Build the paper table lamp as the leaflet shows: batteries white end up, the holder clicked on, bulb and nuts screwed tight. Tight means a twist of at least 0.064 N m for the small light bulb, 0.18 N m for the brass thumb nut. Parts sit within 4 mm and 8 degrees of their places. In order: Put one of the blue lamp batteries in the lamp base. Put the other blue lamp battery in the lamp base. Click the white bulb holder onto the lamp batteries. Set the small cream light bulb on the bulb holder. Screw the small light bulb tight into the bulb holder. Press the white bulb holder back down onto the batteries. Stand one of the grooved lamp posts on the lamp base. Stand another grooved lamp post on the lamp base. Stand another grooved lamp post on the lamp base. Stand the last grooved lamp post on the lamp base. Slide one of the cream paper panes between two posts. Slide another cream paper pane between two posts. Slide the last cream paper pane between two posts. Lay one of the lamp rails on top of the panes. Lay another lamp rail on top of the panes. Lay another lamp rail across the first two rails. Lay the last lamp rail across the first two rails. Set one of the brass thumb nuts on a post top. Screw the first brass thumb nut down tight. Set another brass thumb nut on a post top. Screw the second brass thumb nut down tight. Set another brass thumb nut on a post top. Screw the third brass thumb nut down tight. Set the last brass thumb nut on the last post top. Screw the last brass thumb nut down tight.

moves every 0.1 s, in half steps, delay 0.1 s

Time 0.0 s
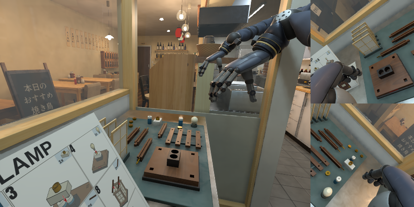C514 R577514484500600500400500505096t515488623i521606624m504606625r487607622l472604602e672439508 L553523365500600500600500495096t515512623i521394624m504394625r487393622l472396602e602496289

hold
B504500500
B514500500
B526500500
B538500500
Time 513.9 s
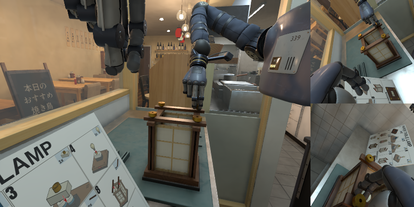C514 R534535388500600500465501406017t515530624i525562625m506562625r490543556l478542551e552437472 L488499287500600500495500400020t515471624i524435625m506436625r490460566l479461560e554479250

R500500500500552500500
R498500501500570500500t503513497i498491498m500496499
R498500501500584500500t503515496i498490497m500495498e462544478
R497500499500596500500t503516496
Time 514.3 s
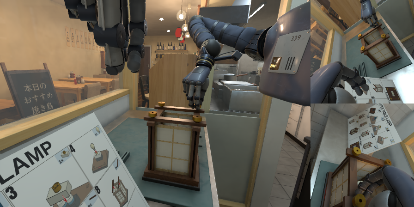C514 R534535388501600500430501429018t515530624i524562626m506562625r490543556l478542551e549450479 L488498287500600500495500400020t515471624i524435625m506436625r490460566l479461560e554479250

R498500496501600502500e437510408
R501500497503600501500m500495498
R502500499503586501500
R500500500503566501500e468504424
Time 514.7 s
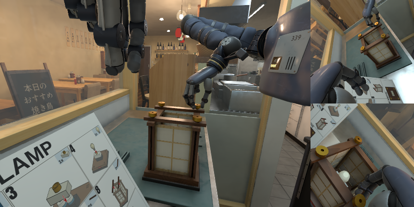C514 R534535388500600500400500495017t514530625i524562626m506562625r490543556l478542551e537454462 L488499286500600500495500400020t515471624i524435625m506436625r490460566l479461560e554479250

R501500502502538499500
hold
Rt503514496i499491497
R500500500t503511497i499492498m500497499
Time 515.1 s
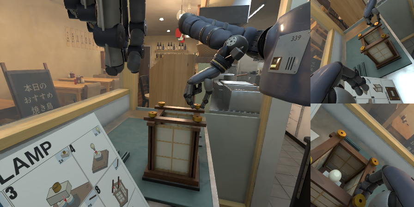C514 R534535388500600500402500519017t515530625i524562626m506562625r490543556l478542551e533455453 L488499286500600500495500400020t515471624i524435625m506436625r490460566l479461560e554479250

Rt503510497i499493498
Rt501504499i499497499m500499500
Rt500499500i499500500m500501500
Rt500498500i500502500m500502500
Rt500498500i500503500m500503500
Rt500497500i500504500m500504500
Rt500496500i500506500m500505500r500500503l500499503
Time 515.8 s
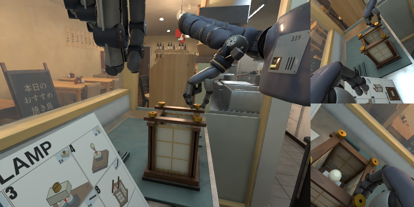C514 R534535388500600500402500518023t514527625i524565626m506564625r490543556l478542551e533455452 L488499286500600500495500400020t515471624i524435625m506436625r490460566l479461560e554479250

Rt501498500r500499504
Ri500502499r500498507l501498506
Rl500499503
Rr500501503l500500503
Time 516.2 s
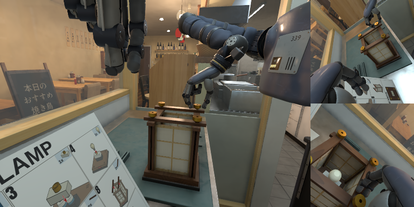C514 R534535388500600500402500518030t515524625i524570625m506569625r490541562l478540556e533455452 L488499286500600500495500400020t515471624i524435625m506436625r490460566l479461560e554479250

R500500500500488500500r500500502l500500502
R500500500500472500500r500500502
R501500502498446501500r500499502e524492559
R500500500500420500500l501500501
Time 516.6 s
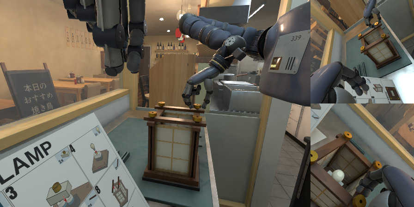C514 R534535387500600501400500503030t515524625i524569625m506569625r490541565l478540558e534455455 L488499286500600500495500400020t515471624i524435625m506436625r490460566l479461560e554479250

R501498502500406500500e554496601
R503498501498406501500
R503498501498436501500l500499501
R500498500498476501500
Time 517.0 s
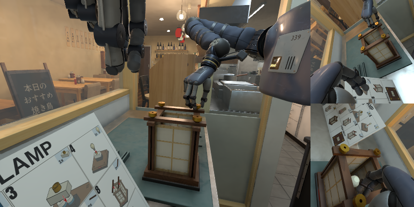C514 R534535388500600501419500441030t515524625i524569625m506569625r490541566l479540559e544454474 L488498287500600500495500400020t515471624i524435625m506436625r490460566l479461560e554479250

hold
hold
R500500500
hold
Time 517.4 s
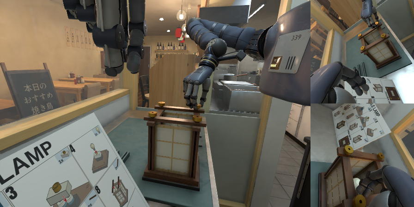C514 R534534387499600500422500437030t515524625i524569625m506569625r490540566l478539560e546454477 L488499286500600500495500400020t515471624i524435625m506436625r490460566l479461560e554479250

R501500502
R501500502
hold
R500500500500498500500
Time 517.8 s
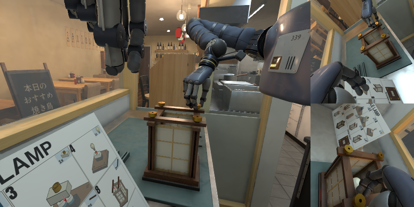C514 R534535388500600500422500437030t515524625i524569625m506569625r490540566l478539560e546454477 L488499286500600500495500400020t515471624i524435625m506436625r490460566l479461560e554479250

hold
hold
hold
R502500499e498526510
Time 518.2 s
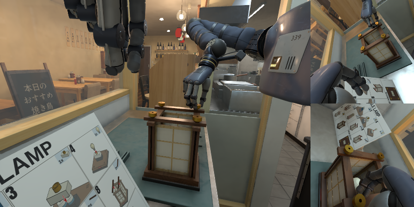C514 R534535388500600500423500437030t515524625i524569625m506569625r490540566l478539560e546454478 L488499286500600500495500400020t515471624i524435625m506436625r490460566l479461560e554479250

Re498552521
Re499560522
Re500560520
Re501560517
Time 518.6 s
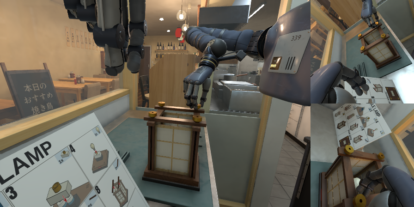C514 R534534388500600500423500437030t515524625i524569625m506569625r490540566l478539560e546463481 L488499286500600500495500400020t515471624i524435625m506436625r490460566l479461560e554479250

Re501550513
R500500500
hold
hold
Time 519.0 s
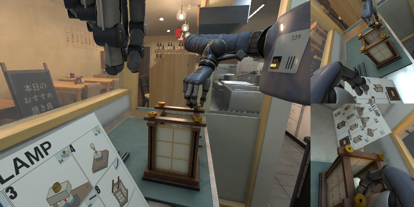C514 R534535388500600500423500437030t515524625i524569625m506569625r490540566l478539560e546472483 L488499286500600500495500400020t515471624i524435625m506436625r490460566l479461560e554479250

hold
R500500500500498500500
R500500500500486500500
R500500500500468500500
R501500502500450500500e525478522
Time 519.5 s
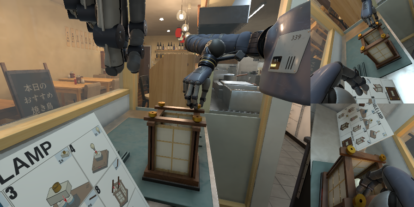C514 R534535388500600500428500431030t515524625i524569625m506569625r490540566l478539560e547472484 L488499286500600500495500400020t515471624i524435625m506436625r490460566l479461560e554479250

R501500502499436498500
R501498502499430498500
R500498500500432500500
R497500499500434500500
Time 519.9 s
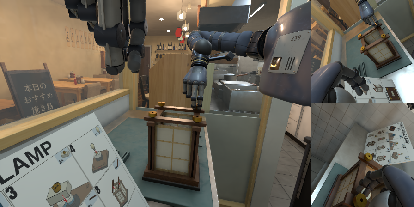C514 R534535388500600501468501405030t515524625i524569625m506569625r490540566l478539560e551467488 L488498286500600500495500400020t515471624i524435625m506436625r490460566l479461560e554479250

R497500499498434501500e489534496
R500500500498426501500e482572495
R501500502500416500500e472576475 Le500502500
R503502501500408500500
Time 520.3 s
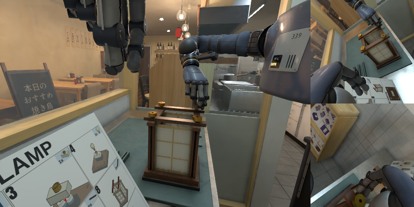C514 R534534388500600500522500402030t515524625i524569625m506569625r490540566l478539560e549474487 L488498286500600500495500400020t515471624i524435625m506436625r490460566l479461560e554478250

R502500499500400500500
R499498498500394500500e447514425
R499500498502394499500
R500500500501394502500e449496411
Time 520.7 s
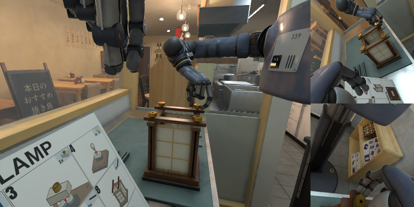C514 R534534388500600499584500445030t515524625i524569625m506569625r490540566l478539560e539482475 L488498286500600500495500400020t515471624i524435625m506436625r490460566l479461560e554478250

R503502501501394502500e457480414
R500500500503394501500
R497498499503392501500e471466416
R500500500502392504500e479444419
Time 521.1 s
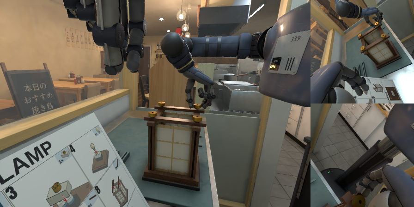C514 R534535388501600499597499523030t515524625i524569625m506569625r490540566l478539560e530481456 L488499286500600500495500400020t515471624i524435625m506436625r490460566l479461560e554479250

R501500502502394504500e488430424
R502500504503402501500e495448439
R499498503501420502500
R498500501501444502500e500476476
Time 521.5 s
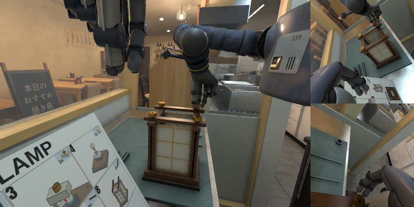C514 R535534388501600500554500584030t515524625i524569625m506569625r490540566l478539560e527469441 L488499286500600500495500400020t515471624i524435625m506436625r490460566l479461560e554479250

R498500501500474500500
hold
hold
hold
R501500502
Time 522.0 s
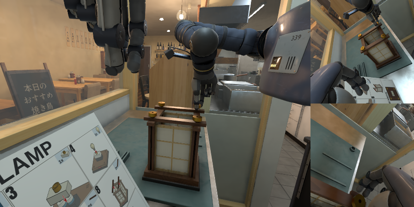C514 R534535388500600500538500592030t515524625i524569625m506569625r490540566l478539560e527466438 L488499286500600500495500400020t515471624i524435625m506436625r490460566l479461560e554479250

Rt500506500i500496500m500495500
hold
Rt500503500i500496500m500495500
Rt500499500i500496500m500495500
Ri500496500m500495500
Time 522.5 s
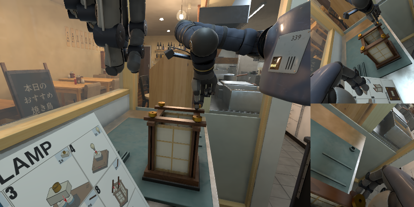C514 R534535388500600500539500592023t515527625i524566625m506564625r490540566l478539560e527466438 L488499286500600500495500400020t515471624i524435625m506436625r490460566l479461560e554479250

Ri500496500m500500499
Ri500495500m500501499
Ri500495500
Rt500506499i499499500m500498500
